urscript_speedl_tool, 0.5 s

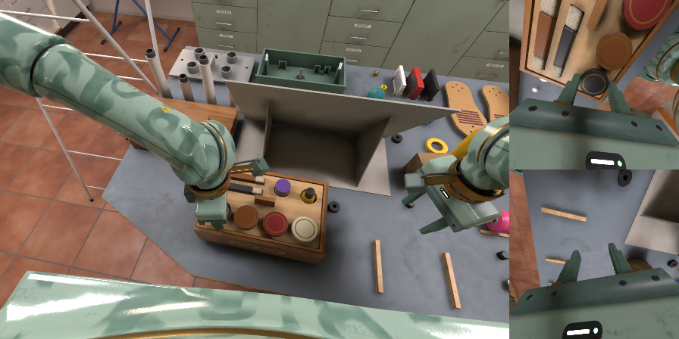R 318 450 171, -1 100 0, -25 0 97, 51. L -74 476 188, -1 100 -1, 5 -1 -100, 50. Base. Head 6 59. Camera 572, 0 86 52, 100 0 0

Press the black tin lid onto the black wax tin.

speedl(in_tool([0.000, 0.000, 0.000, 0.00, 0.00, 0.00]), a=5) # right
rq_move(136) # right
speedl(in_tool([0.001, 0.000, -0.011, -0.01, 0.00, -0.01]), a=5) # left
rq_move(117) # left
set_base([0.000, 0.000, 0.000])
set_head([0.00, 0.00])
